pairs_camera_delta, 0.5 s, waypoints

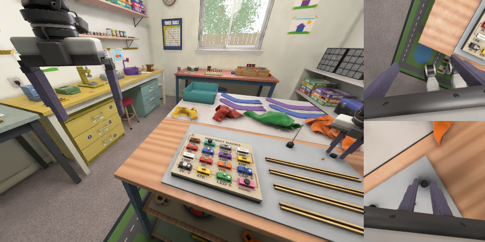R 669 138 526, 15 79 60, 51 46 -73, 29. L -236 -20 322, 0 85 53, 97 -12 19, 128. Base. Camera 430, 0 -85 -53

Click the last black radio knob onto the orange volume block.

R: position x=+0 y=+8 z=+5 rotation rx=+0.0 ry=-0.1 rz=+0.0 grip=-29 | L: position x=+0 y=+0 z=+1 rotation rx=+0.0 ry=+0.0 rz=+0.1 | base forward=+1 left=+0 turn_left=+0.0
